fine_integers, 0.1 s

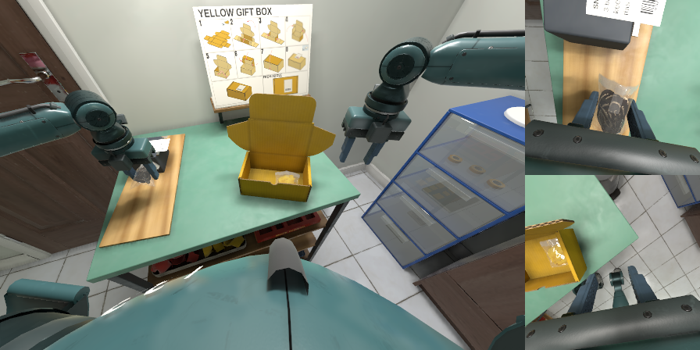R 463 -193 924, 0 0 -100, -3 -100 0, 50. L 416 379 846, 10 5 -99, 22 -97 -3, 45. Base. Head 6 47. Camera 108 8 1217, 68 7 -73, 10 -100 0
46253,-19255,92351,-31364,498,16,4977,41618,37926,84615,-30755,-3437,-1690,4478,0,0,0,998,8217

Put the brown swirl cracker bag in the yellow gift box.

46261,-19245,92348,-31365,497,16,4977,41434,37805,86615,-30743,-3454,-1645,4469,15,4,0,995,8217
